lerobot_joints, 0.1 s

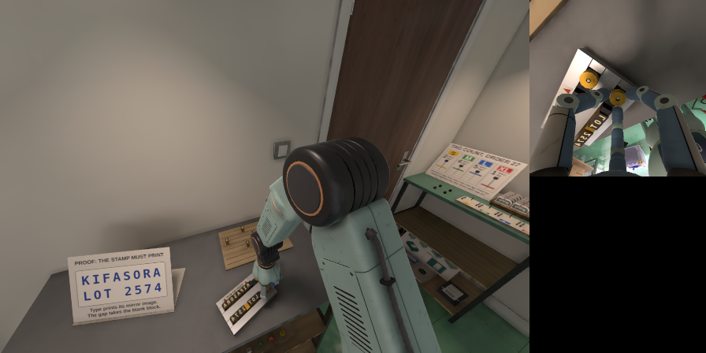R joints -7 25 126 -1 23 162, 372 49 44, -1 0 -100, -89 -45 0, 28, tips 0 -22 146, 19 11 147, -19 10 146. Torso joints 301. Base. Camera 54 178 726, 80 -31 -52, -36 -93 0
{"j1.pos": -7.1, "j2.pos": 25.1, "j3.pos": 126.4, "j4.pos": -1.4, "j5.pos": 22.8, "j6.pos": 161.7, "grip.pos": 20, "thumb_x.pos": 0.0, "thumb_y.pos": -21.8, "thumb_z.pos": 146.2, "index_x.pos": 19.3, "index_y.pos": 11.1, "index_z.pos": 146.6, "middle_x.pos": -18.9, "middle_y.pos": 10.5, "middle_z.pos": 146.5, "t1.pos": 301.0, "forward.pos": 0.0, "left.pos": 0.0, "turn_left.pos": 0.0}

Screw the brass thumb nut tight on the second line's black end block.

{"j1.pos": -7.2, "j2.pos": 24.6, "j3.pos": 126.4, "j4.pos": -1.7, "j5.pos": 23.4, "j6.pos": 143.9, "grip.pos": 21, "thumb_x.pos": 0.0, "thumb_y.pos": -22.3, "thumb_z.pos": 146.0, "index_x.pos": 19.9, "index_y.pos": 11.6, "index_z.pos": 146.5, "middle_x.pos": -19.6, "middle_y.pos": 11.0, "middle_z.pos": 146.4, "t1.pos": 301.0, "forward.pos": 0.0, "left.pos": 0.0, "turn_left.pos": 0.0}
